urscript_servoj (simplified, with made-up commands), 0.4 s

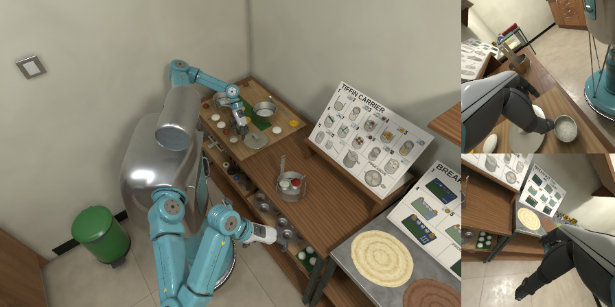R joints 64 75 -15 140 81 -102 53, 401 -313 1051, 0 0 -100, 100 0 0, 96, tips 15 -12 123, 21 106 124, 4 106 125. L joints 90 112 -101 126 119 -51 -56, 286 377 846, -13 -10 -99, -58 81 0, 38, tips 15 -11 124, 15 -83 126, 6 -44 74. Torso joints 225. Base. Camera 393 -703 1947, -10 65 -75, 99 5 -9
right: servoj([1.1184, 1.3005, -0.2674, 2.4397, 1.4092, -1.7770, 0.9253])
right: rq_move(0)
right: set_thumb([0.015, -0.012, 0.123])
right: set_index([0.021, 0.106, 0.124])
right: set_middle([0.004, 0.106, 0.125])
left: servoj([1.5766, 1.9577, -1.7647, 2.1983, 2.0783, -0.8927, -0.9725])
left: rq_move(155)
left: set_thumb([0.015, -0.011, 0.124])
left: set_index([0.015, -0.083, 0.126])
left: set_middle([0.006, -0.044, 0.074])
set_torso([0.225])
set_base([0.000, 0.000, 0.0000])

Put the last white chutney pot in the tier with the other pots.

right: servoj([1.1135, 1.3012, -0.2690, 2.4396, 1.4051, -1.7738, 0.9246])
left: servoj([1.5824, 2.0573, -1.8542, 2.1616, 2.0971, -0.8566, -1.0703])
left: rq_move(156)
set_torso([0.227])
